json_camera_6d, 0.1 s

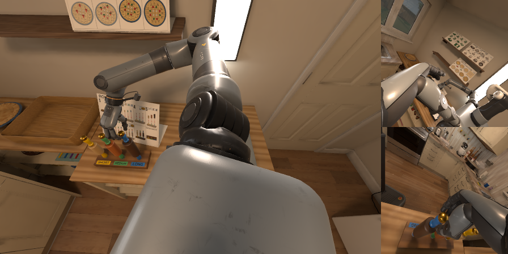R -313 24 620, -1 59 81, -40 74 -54, 33, tips 17 22 124, 26 72 125, 6 72 125, -13 40 66. L -206 256 -183, 55 -50 67, 82 46 -33, 96, tips 17 13 122, 29 -106 123, 6 -107 125, -18 -107 121. Base. Head -71 54. Camera 837, 0 -59 -81
{"right": {"position": [-0.313, 0.024, 0.620], "rotation": [0.918, 0.325, -0.230, -0.397, 0.741, -0.542], "gripper": 0.033, "thumb": [0.017, 0.022, 0.124], "index": [0.026, 0.072, 0.125], "middle": [0.006, 0.072, 0.125], "ring": [-0.013, 0.040, 0.066]}, "left": {"position": [-0.206, 0.256, -0.183], "rotation": [0.143, -0.728, -0.670, 0.822, 0.465, -0.329], "gripper": 0.096, "thumb": [0.017, 0.013, 0.122], "index": [0.029, -0.106, 0.123], "middle": [0.006, -0.107, 0.125], "ring": [-0.018, -0.107, 0.121]}, "base": [0.000, 0.000, 0.000], "head": [-1.247, 0.942]}

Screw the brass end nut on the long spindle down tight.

{"right": {"position": [-0.314, 0.024, 0.620], "rotation": [0.999, -0.033, 0.031, 0.045, 0.806, -0.590], "gripper": 0.033, "thumb": [0.017, 0.022, 0.124], "index": [0.025, 0.072, 0.125], "middle": [0.006, 0.072, 0.125], "ring": [-0.013, 0.040, 0.066]}, "left": {"position": [-0.207, 0.256, -0.183], "rotation": [0.142, -0.728, -0.670, 0.822, 0.465, -0.330], "gripper": 0.096, "thumb": [0.017, 0.013, 0.122], "index": [0.029, -0.106, 0.123], "middle": [0.006, -0.107, 0.125], "ring": [-0.018, -0.107, 0.121]}, "base": [0.000, 0.000, 0.000], "head": [-1.245, 0.940]}
